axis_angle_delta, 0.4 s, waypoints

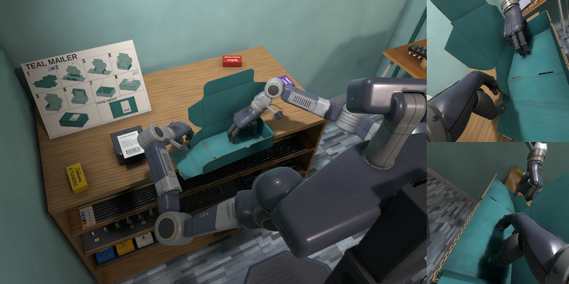R 529 44 847, 0 0 -100, 6 100 0, 70, tips 15 4 124, 24 89 125, 6 88 125, -10 41 66, -21 40 60. L 571 272 868, 14 -19 -97, -56 79 -24, 28, tips 15 -26 125, 23 -69 126, 6 -69 125, -10 -40 66, -22 -39 60. Base. Camera -250 533 1839, 60 -28 -75, -41 -91 1

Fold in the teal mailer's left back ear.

right position: 0.0 -0.2 -1.3; rotation: -0.92 0.39 0.02 1.3; gripper: 7.2; thumb: -0.2 0.2 0.0; index: 0.0 0.1 0.1; middle: -0.1 0.8 0.2; ring: 0.0 0.0 0.0; little: 0.0 0.0 0.0
left position: -3.7 -2.8 -0.1; rotation: -0.03 -0.03 1.00 17.2; thumb: 0.0 0.0 0.0; index: 0.1 0.1 0.0; middle: 0.0 0.0 0.0; ring: 0.0 0.0 0.0; little: 0.0 0.0 0.0
base: 0.0 0.0 0.0
